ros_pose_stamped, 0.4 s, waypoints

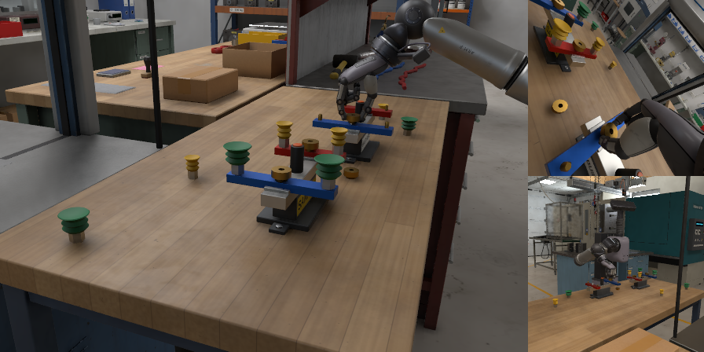R 367 -465 976, -1 1 -100, 97 25 0, 10, tips 15 24 104, 12 57 105, 5 37 53, -8 36 47. Base. Camera 288 456 1204, 25 -90 -37, -96 -27 2
pose: {position: {x: 0.3668, y: -0.4646, z: 0.9757}, orientation: {x: -0.614, y: -0.789, z: 0.000, w: 0.004}}
gripper: {position: 0.0103}
thumb: {thumb_x: 0.0154, thumb_y: 0.0241, thumb_z: 0.1041}
index: {index_x: 0.0122, index_y: 0.0568, index_z: 0.1052}
middle: {middle_x: 0.0053, middle_y: 0.0374, middle_z: 0.0529}
ring: {ring_x: -0.0083, ring_y: 0.0359, ring_z: 0.0470}
base: {forward: 0.0000, left: 0.0000, turn_left: 0.000}

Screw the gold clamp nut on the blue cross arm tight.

pose: {position: {x: 0.3662, y: -0.4643, z: 0.9767}, orientation: {x: -0.586, y: -0.811, z: -0.004, w: 0.000}}
gripper: {position: 0.0145}
thumb: {thumb_x: 0.0154, thumb_y: 0.0204, thumb_z: 0.1044}
index: {index_x: 0.0121, index_y: 0.0607, index_z: 0.1055}
middle: {middle_x: 0.0053, middle_y: 0.0369, middle_z: 0.0535}
ring: {ring_x: -0.0082, ring_y: 0.0345, ring_z: 0.0482}
base: {forward: -0.0003, left: -0.0002, turn_left: 0.000}
